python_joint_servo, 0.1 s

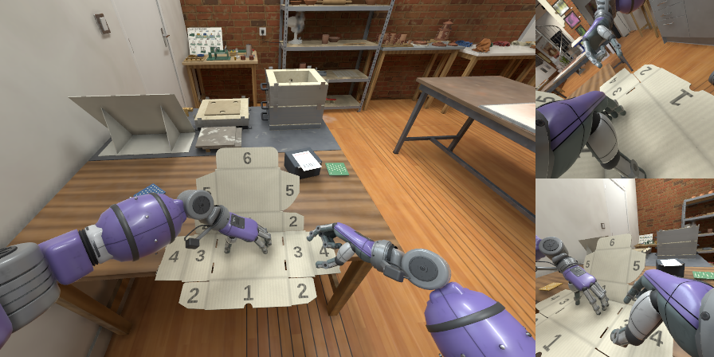R joints 14 31 0 114 74 -47 0, 431 -148 830, 6 70 -71, 97 14 22, 33, tips 15 14 124, 15 80 125, 6 43 74, -10 41 66. L joints 82 31 -80 79 94 -50 -59, 491 32 755, 3 -2 -100, 3 100 -2, 96, tips 16 10 122, 23 -101 125, 3 -107 124, -13 -107 122. Torso joints 423. Base. Head -4 42. Camera 172 -6 1312, 74 -6 -67, -8 -100 0
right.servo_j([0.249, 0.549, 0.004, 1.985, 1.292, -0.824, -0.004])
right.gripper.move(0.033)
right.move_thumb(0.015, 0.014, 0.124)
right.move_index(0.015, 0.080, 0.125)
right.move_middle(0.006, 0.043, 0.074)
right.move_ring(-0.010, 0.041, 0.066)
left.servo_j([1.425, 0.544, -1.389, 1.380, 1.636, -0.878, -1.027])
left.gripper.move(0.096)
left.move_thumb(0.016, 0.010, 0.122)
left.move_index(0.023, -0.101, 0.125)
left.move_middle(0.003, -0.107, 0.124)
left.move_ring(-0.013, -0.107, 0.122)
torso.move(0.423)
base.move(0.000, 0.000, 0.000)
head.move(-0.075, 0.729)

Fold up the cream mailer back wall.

right.servo_j([0.092, 0.454, -0.038, 2.188, 0.920, -0.749, -0.015])
right.move_thumb(0.015, 0.013, 0.124)
left.servo_j([1.435, 0.507, -1.395, 1.311, 1.664, -0.938, -1.029])
left.gripper.move(0.092)
left.move_thumb(0.019, 0.008, 0.123)
left.move_index(0.022, -0.093, 0.128)
left.move_middle(0.004, -0.107, 0.125)
torso.move(0.422)
